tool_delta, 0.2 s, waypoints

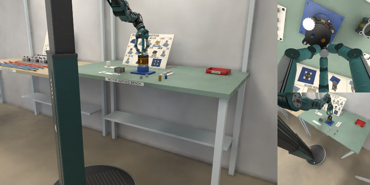R 25 164 1709, 0 100 0, -77 0 64, 19, tips 0 -17 153, 16 9 153, -16 9 152. Base. Camera 1166, 0 26 96, 100 0 0

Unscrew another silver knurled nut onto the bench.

R500500501500500454483t500508496i489493494m509495495 B500500500
